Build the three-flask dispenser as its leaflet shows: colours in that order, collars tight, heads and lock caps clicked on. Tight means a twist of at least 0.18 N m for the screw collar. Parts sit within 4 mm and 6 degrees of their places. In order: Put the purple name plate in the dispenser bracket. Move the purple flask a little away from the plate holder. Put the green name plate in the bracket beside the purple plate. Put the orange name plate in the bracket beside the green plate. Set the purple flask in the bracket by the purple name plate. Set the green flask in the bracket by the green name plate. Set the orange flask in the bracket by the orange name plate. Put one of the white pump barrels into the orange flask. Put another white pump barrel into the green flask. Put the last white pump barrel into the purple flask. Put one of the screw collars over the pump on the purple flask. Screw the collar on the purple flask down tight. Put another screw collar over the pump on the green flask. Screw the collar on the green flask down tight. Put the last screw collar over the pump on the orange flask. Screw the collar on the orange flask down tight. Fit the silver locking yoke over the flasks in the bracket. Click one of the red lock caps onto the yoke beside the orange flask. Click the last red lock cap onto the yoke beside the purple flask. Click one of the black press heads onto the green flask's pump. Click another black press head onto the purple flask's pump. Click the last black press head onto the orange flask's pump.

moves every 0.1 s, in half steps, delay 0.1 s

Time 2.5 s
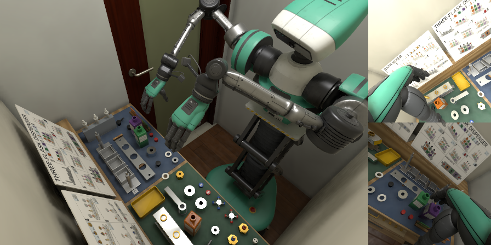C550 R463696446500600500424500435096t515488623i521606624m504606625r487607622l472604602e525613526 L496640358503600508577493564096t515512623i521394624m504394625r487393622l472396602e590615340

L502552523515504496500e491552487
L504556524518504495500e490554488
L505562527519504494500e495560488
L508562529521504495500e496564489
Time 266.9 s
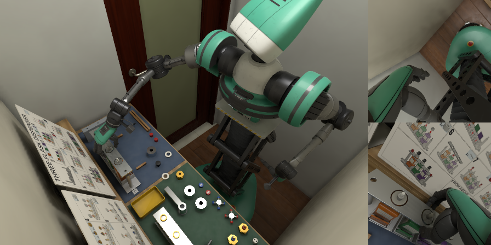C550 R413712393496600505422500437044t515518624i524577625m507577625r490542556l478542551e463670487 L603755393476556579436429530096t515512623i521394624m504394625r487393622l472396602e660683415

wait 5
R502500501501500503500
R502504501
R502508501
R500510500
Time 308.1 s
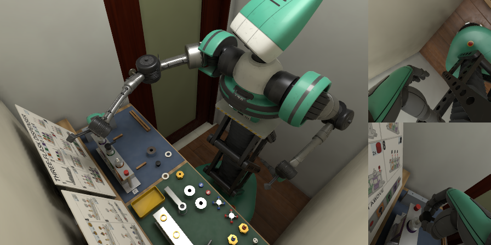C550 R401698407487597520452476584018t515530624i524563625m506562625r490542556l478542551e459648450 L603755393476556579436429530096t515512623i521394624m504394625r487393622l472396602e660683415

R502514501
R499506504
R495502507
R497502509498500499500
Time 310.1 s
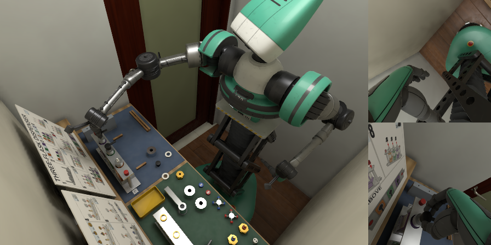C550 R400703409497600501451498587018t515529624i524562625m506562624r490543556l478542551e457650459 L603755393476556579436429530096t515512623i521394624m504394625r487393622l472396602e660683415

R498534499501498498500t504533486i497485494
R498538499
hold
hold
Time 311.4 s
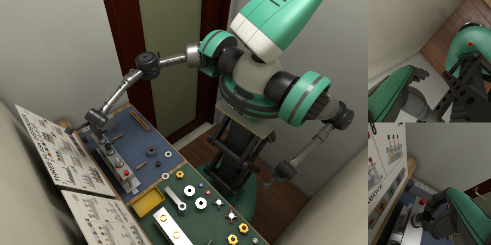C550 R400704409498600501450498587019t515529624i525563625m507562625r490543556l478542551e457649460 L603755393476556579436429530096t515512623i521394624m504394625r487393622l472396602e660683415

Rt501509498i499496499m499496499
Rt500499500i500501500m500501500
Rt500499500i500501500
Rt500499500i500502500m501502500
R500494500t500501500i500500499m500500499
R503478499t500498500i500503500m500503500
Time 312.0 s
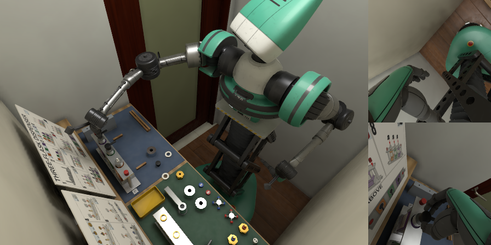C550 R400703409498600501450498587024t515527624i525565625m507565625r490543556l478542551e457649460 L603755393476556579436429530096t515512623i521394624m504394625r487393622l472396602e660683415

R510464497t500492499i500509500m500509499r500500503l500499501
R533464486500494500500t500493500i499508501m500509500r500498506l501498505
R558470475500488500500r500499504l500499504
R579480465500482500500r500498506l500499503e497478514
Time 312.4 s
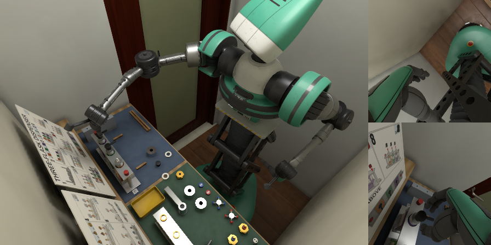C550 R405697407498600501447498585038t515521624i524573625m507573625r490542560l478540554e457647462 L602755393476556579436429530096t515512623i521394624m504394625r487393622l472396602e660683415

R588486462501480498500m499500500r500498504l500500502e497462508
R591490461501476498500e499452497
R593492462501472498500r500500502l501500502e501452492
R593492462501472498500e504448489
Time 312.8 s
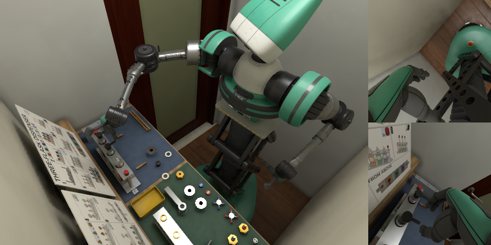C550 R423694398497600501434498575039t515520624i524574626m506573625r490540565l478540557e456638462 L603755393476556579436429530096t515512623i521394624m504394625r487393622l472396602e660683415

R593496462499472497500l500500502e506450479
R592494459499474497500l500500502e513444471
R591496461501476498500e516448461
R586498463501478498500e516466463
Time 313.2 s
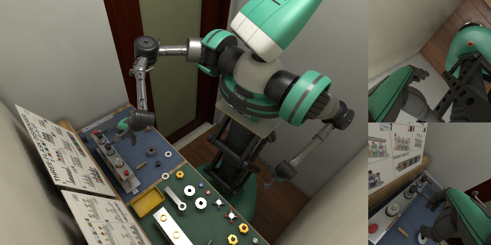C550 R443693390498600500420498561039t515520624i524574626m506573625r490540566l478540559e459627456 L603755393476556579436429530096t515512623i521394624m504394625r487393622l472396602e660683415

R581496466501482498500e515478465
R565500473501488498500e514484467
R546496480501492498500e514480473
R522498491e509482486
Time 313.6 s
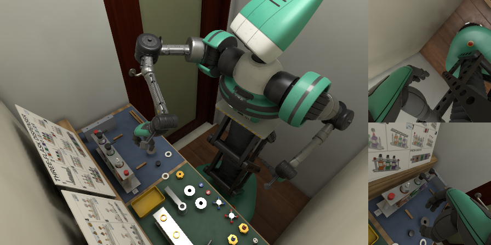C550 R458692383498600500414498551039t515520624i524574626m506573625r490540566l478540559e462623449 L603755393476556579436429530096t515512623i521394624m504394625r487393622l472396602e660683415

R505500498
hold
hold
B500500501
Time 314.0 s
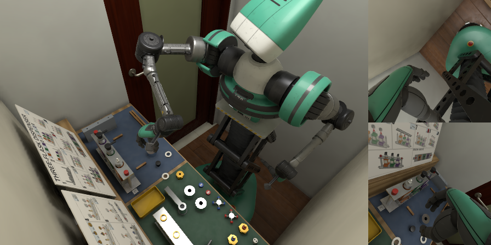C550 R460692382499600500413499550039t515520624i524574626m506573625r490540566l478540559e462622448 L603755393476556579436429530096t515512623i521394624m504394625r487393622l472396602e660683415

R500500500 B500503508
B499507521
B499512537
B498516550
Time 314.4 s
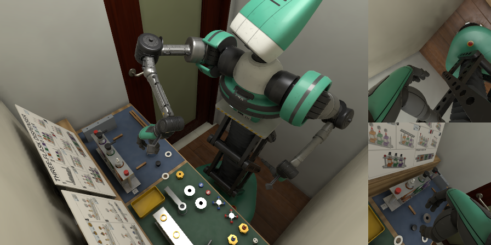C550 R465692374499600500411499545039t515520624i524574626m506573625r490540566l478540559e464622440 L607755394471556578434430527096t515512623i521394624m504394625r487393622l472396602e663683419

B498519560
B497522567
B497523572
B496523572
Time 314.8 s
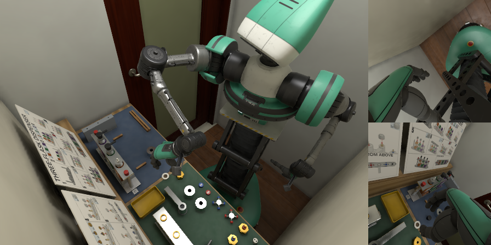C550 R483692352499600500404499529039t515520624i524574626m506573625r490540566l478540559e472622414 L620755395459556572431430515096t515512623i521394624m504394625r487393622l472396602e672683432

B496521569
B497519562
B498516552
B499513539
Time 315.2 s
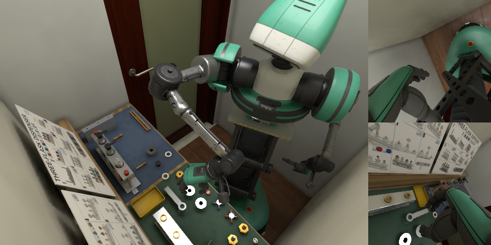C550 R512692330499600500400499508039t515520624i524574626m506573625r490540566l478540559e485622391 L635755401444556561429429500096t515512623i521394624m504394625r487393622l472396602e678683446

B499508524
hold
hold
hold
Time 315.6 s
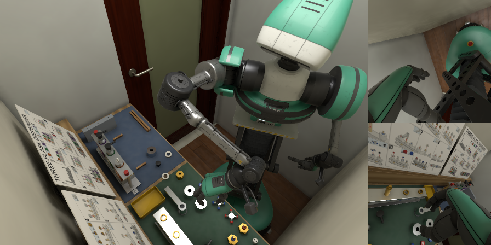C550 R518692326498600500400499504039t515520624i524574626m506573625r490540566l478540559e488622386 L639755403442556559429429497096t515512623i521394624m504394625r487393622l472396602e679683449

hold
hold
hold
hold
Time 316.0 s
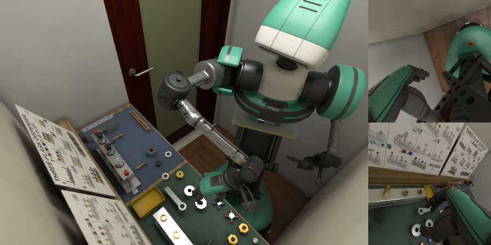C550 R517692327499600499400499504039t515520624i524574626m506573625r490540566l478540559e488622386 L638755403442556559429429497096t515512623i521394624m504394625r487393622l472396602e679683449

hold
hold
R500506500e494520500 L500504500e526494484
R500518500e485560498 L500516500e569488457
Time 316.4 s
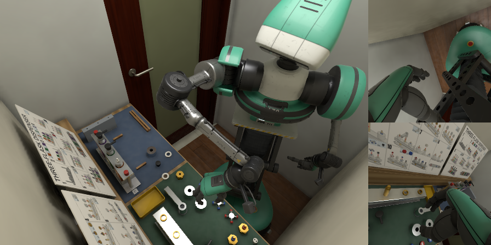C550 R517693327499600499400499504039t515520624i524574626m506573625r490540566l478540559e488623386 L638756403442556559429430497096t515512623i521394624m504394625r487393622l472396602e681683448

R499534499e479592498 L501532501e590492435
R500548497e480612496 L501546501e583500425
R499556499e485610495 L500554500e569506421
R497552500500500500500e490582495 L499550501503500500500e550510433
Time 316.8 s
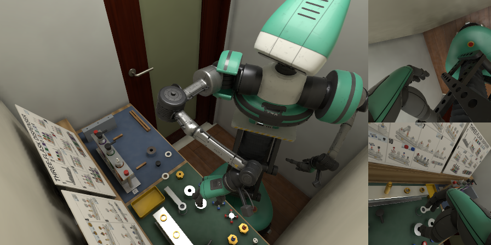C550 R517701327499600500400499504039t515520624i524574626m506573625r490540566l478540559e484645385 L638764403442556559429430497096t515512623i521394624m504394625r487393622l472396602e698683432

R499540501e495550494 L501538501e531512451
R500530500e497534494 L501532501e525510462
R501530501e496532493 L501532501e522510461
R500532500e495530494 L500534500e522510456
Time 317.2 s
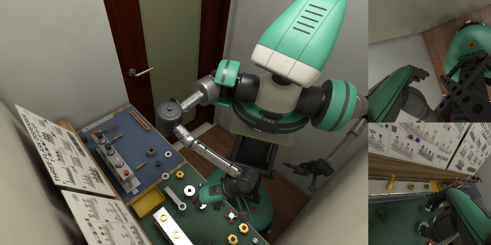C550 R517710327499600500400499504039t515520624i524574626m506573625r490540566l478540559e483654384 L638773403442556559429430497096t515512623i521394624m504394625r487393622l472396602e704685422

R500534500e495530494 L499534499e522508447
R500526500e495526494 L499526499499500501500e523502444
Re496518496 L501512499e519494453
R504510496 L503502500500500500500
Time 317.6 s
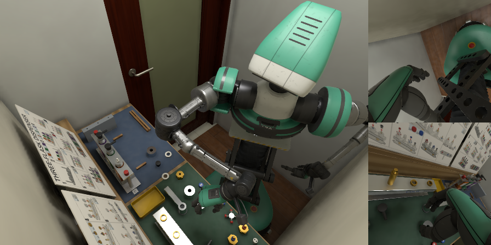C550 R517712327499600498400499504039t515520624i524574626m506573625r490540566l478540559e482655384 L637777403442556559429430497096t515512623i521394624m504394625r487393622l472396602e706686416

hold
hold
hold
hold
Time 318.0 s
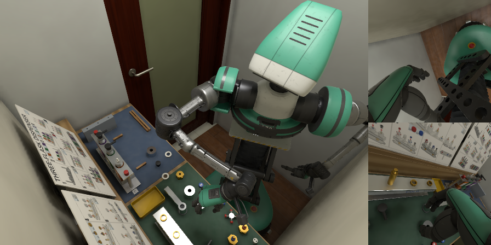C550 R517715327499600500400499504039t515520624i524574626m506573625r490540566l478540559e482657384 L638778403442556559429430497096t515512623i521394624m504394625r487393622l472396602e706687416

hold
L500500497
L499500496499500501500e490510522
L499502493e479520546
L499502493497502500500e469528558
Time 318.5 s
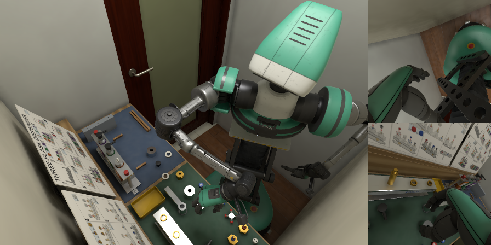C550 R517715326499600500400499504039t515520624i524574626m506573625r490540566l478540559e482658384 L638778402442556559429429497096t515512623i521394624m504394625r487393622l472396602e704689420

L500500494e457532566
L500500497e448534574
L500498500e437534573
L501498504503498497500e433532569
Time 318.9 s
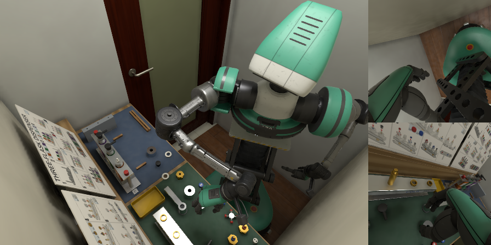C550 R517715327499600500400499504039t515520624i524574626m506573625r490540566l478540559e482657384 L638778402442557559429429498096t515512623i521394624m504394625r487393622l472396602e693696435

L501496507506496497500e435528559
L501496510e438522548
L498494510506498500500e452516533
L498496507e469510520
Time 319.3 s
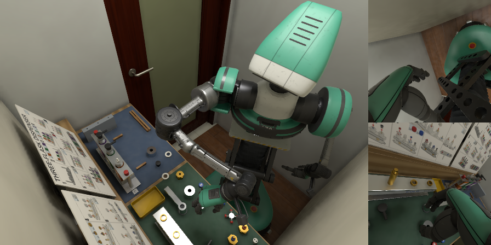C550 R517715327499600500400499504039t515520624i524574626m506573625r490540566l478540559e482657384 L638777404441554560429430493096t515512623i521394624m504394625r487393622l472396602e681701446

L498500504e485506508
hold
hold
hold
R502508490500508500500
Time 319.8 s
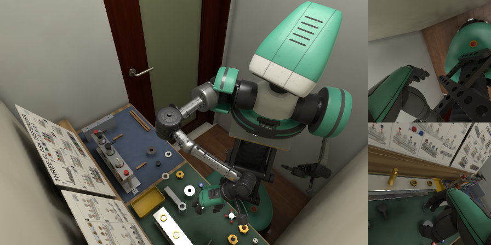C550 R517715326499600500400499504039t515520624i524574626m506573625r490540566l478540559e482658384 L638777404441554560429430493096t515512623i521394624m504394625r487393622l472396602e679701447

R505516479500516500500e524492479
R509520471500524500500e535482471
R509520468500530500500e540484469
R507520469500534500500e541496468
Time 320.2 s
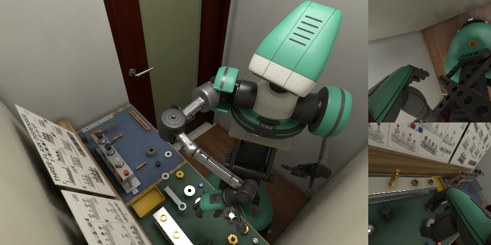C550 R518719322499600500402499518039t515520624i524574626m506573625r490540566l478540559e489655378 L638777404441554560429430493096t515512623i521394624m504394625r487393622l472396602e679701447

R507520472500536500500e543496470
R507518472500536500500e545496470 L500498500
R507516469499534501500e547496474
R507518469499532501500e549500474
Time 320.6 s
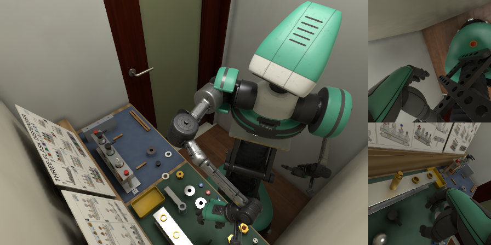C550 R520723315499600500410499543039t515520624i524574626m506573625r490540566l478540559e499655371 L638777404441554560429430493096t515512623i521394624m504394625r487393622l472396602e679701447

R507520469499530499500e549506474
R507520472499524499500e542510481
R505514479500516500500e532512487
R503506489499508501500e517510492
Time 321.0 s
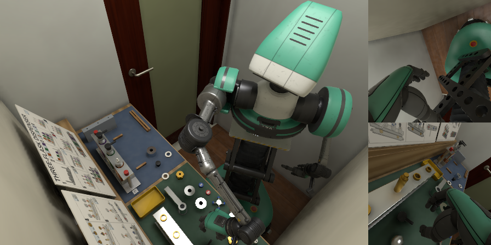C550 R521727309499600500420499560039t515520624i524574626m506573625r490540566l478540559e508657367 L638777404441554560429430493096t515512623i521394624m504394625r487393622l472396602e679701447

hold
hold
R500500500
L500500500
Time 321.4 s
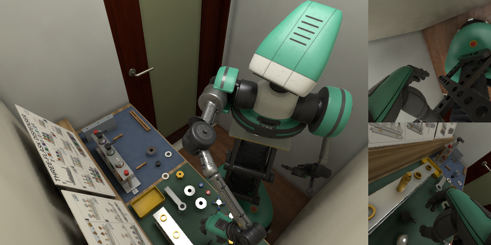C550 R521727308498600499421499562039t515520624i524574626m506573625r490540566l478540559e509657367 L638777405441554560429430493096t515512623i521394624m504394625r487393622l472396602e679701447

R497502497
R489518485
R482536474
R477550469
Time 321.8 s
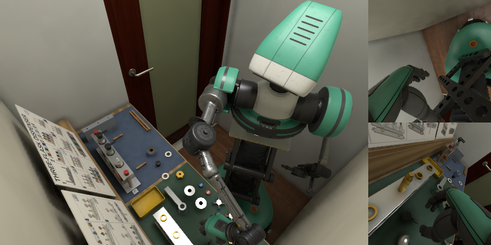C550 R520730306498600499421499562039t515520624i524574626m506573625r490540566l478540559e511661365 L638777405441554560429430493096t515512623i521394624m504394625r487393622l472396602e679701447

R477556472t500503500i500497500m500498500
R485552481499498499500t500505500i500494500m500496500
R495542491t500505500m500496500
R499524499t500505500i500494500m500496500
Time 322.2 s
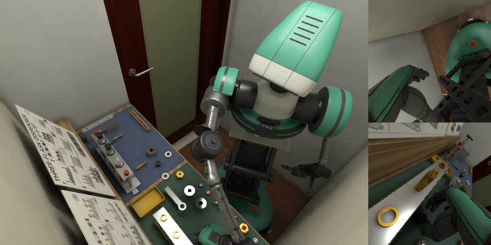C550 R516741301499600499421500561032t515523624i524570626m506571625r490540566l478540559e517669364 L638777404441554560429430493096t515512623i521394624m504394625r487393622l472396602e679701447

Rt500504500i500494500m500496500
Rt500504500i500494500m500496500
Rt499504500i500494500m500496501
Rt500499500i500499500m500496501
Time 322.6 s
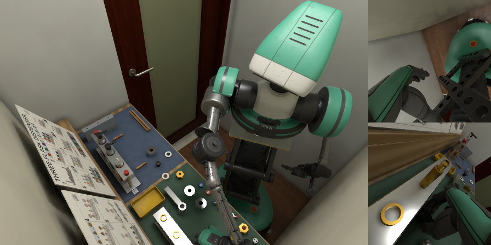C550 R516743301499600499421500561023t515527625i524564626m506565625r490540566l478540559e517669364 L638777404441554560429430493096t515512623i521394624m504394625r487393622l472396602e679701447

Rt500499500m500495500
R500500500t500502499i500498499m500499499
Rt501516496i499491497m500496497r500500499l501500499
Rt502525493i498487496m500492496r500500497l501500497
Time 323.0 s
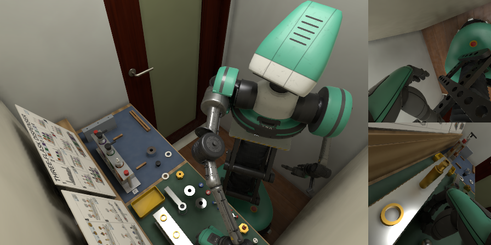C550 R516743301499600499421500561022t515526625i524563626m506563625r490540566l478540559e517669364 L638777404441554560429430493096t515512623i521394624m504394625r487393622l472396602e679701447

Rt502525492i498487496m500490496
Rr500500497
R501500501i497487496m499489496r500500497l501500498
Rt504523492i497486495l501500498
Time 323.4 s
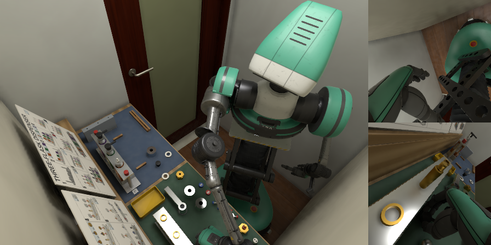C550 R516743301499600499421500561019t514529624i525562626m506563625r490540562l479540556e517669364 L638777404441554560429430493096t515512623i521394624m504394625r487393622l472396602e679701447

Rr500500497l500500498
Rt504524492l500500498
Rm500489495r500501497l500500498
R500488503t504526491i497485495m500488495l500501498
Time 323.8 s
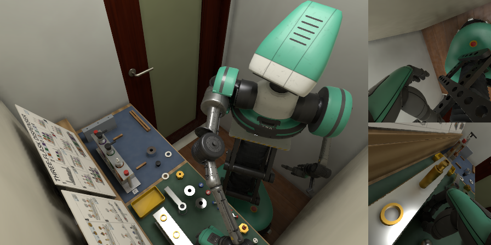C550 R516743301499600499421500561018t514529624i525562626m506563625r490540559l479540553e517669364 L638777404441554560429430493096t515512623i521394624m504394625r487393622l472396602e679701447

R498468510500498500500r500501498l500501498
R494446527500492500500t504527490r500501498e446450511
R489432548501486501500i497484494l500501499e424432526
R485426564501480501500t505529489m499487494r500501499e414428540
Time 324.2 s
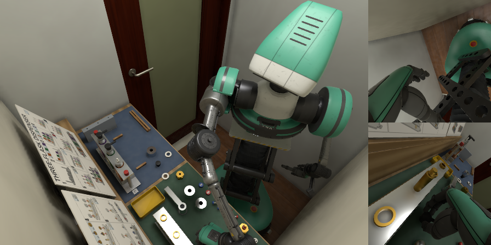C550 R515733307498600499418499557018t514529624i525561626m506563625r490542557l478541551e506660367 L638777404441554560429430493096t515512623i521394624m504394625r487393622l472396602e679701447

R484426571501476499500t505531488i496483493m499486494r499501499e417432548
R484428571501478499500e432430550
R485434570503480500500r500501499e448430553 Le501500499
R487442560503484500500e459442548
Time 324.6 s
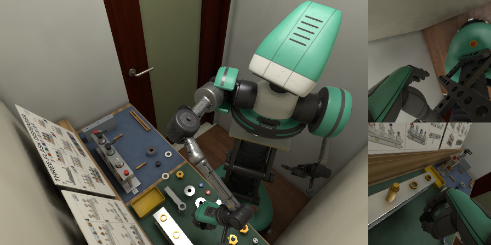C550 R512720320499600498410500544018t515529624i523561626m505562625r490542556l478542551e491645378 L638777405441554560429430493096t515512623i521394624m504394625r487393622l472396602e679701447

R491458546503488500500e473462535
R494474529e488472522
hold
hold
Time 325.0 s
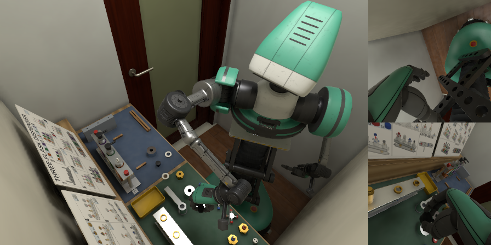C550 R511712328499600499407499537018t515529624i523561626m505562625r490543556l478542551e488638384 L638777405441554560429430493096t515512623i521394624m504394625r487393622l472396602e679701447

hold
R500498500
hold
hold
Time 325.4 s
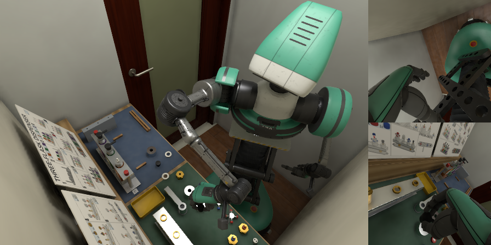C550 R511712328499600500407499538018t515529624i523561626m505562625r490543556l478542551e488638384 L638777404441554560429430493096t515512623i521394624m504394625r487393622l472396602e679701447

R500498500
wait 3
B500498496
B499493483
R497500500t503531487m500488494 B498487465
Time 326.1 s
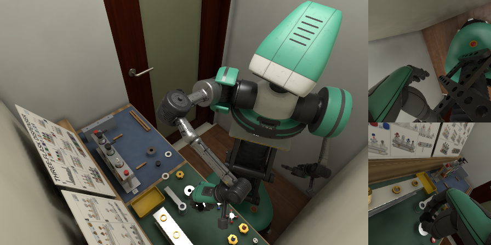C550 R510712329499600500408499538018t515529624i523561626m505562625r490543556l478542551e486638386 L637777404442554561429430494096t515512623i521394624m504394625r487393622l472396602e679701446

B497481450
B496477440
B496475436
B496477438
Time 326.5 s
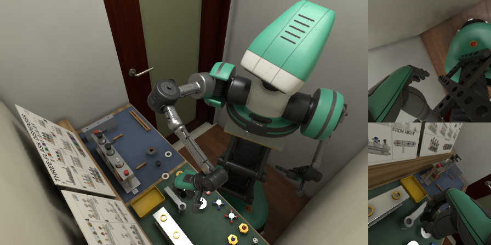C550 R488712347499600500415499552018t514529624i523562626m505563625r490543556l478542551e473638409 L626777401452554569428430505096t515512623i521394624m504394625r487393622l472396602e673701435

B497481447
B498486461
B499492479
hold
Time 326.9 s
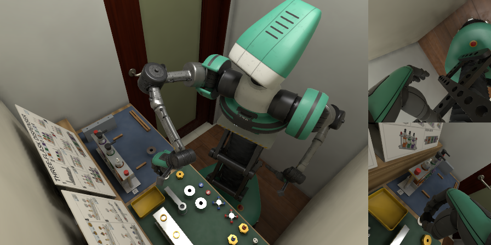C550 R471712366499600500423499564018t514530624i523562626m505563625r490543556l478542551e466638426 L615777400462554575430430515096t515512623i521394624m504394625r487393622l472396602e667701428

hold
hold
hold
hold
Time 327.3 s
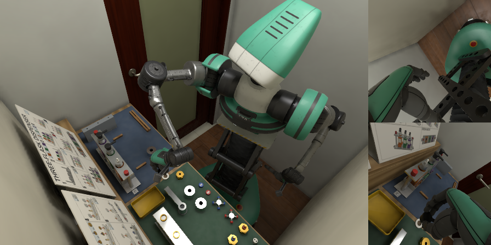C550 R471712366499600500423499564018t514530624i523562626m505563625r490543556l478542551e466638426 L615777400462554575430430515096t515512623i521394624m504394625r487393622l472396602e668701428

hold
hold
hold
R476490505502502501500
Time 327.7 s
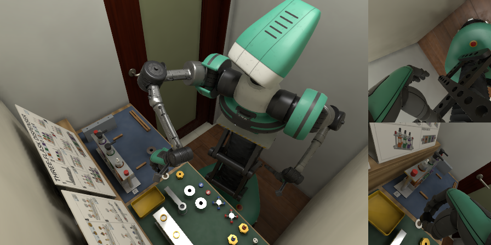C550 R471712366499600500423499564018t514530624i523562626m505563625r490543556l478542551e466638426 L615777400462554575430430515096t515512623i521394624m504394625r487393622l472396602e668701428

R447482511504504505500
R421474516506508506500t504530488i498481492m500486494
R408468518508510509500
R401464519510512510500e496490514
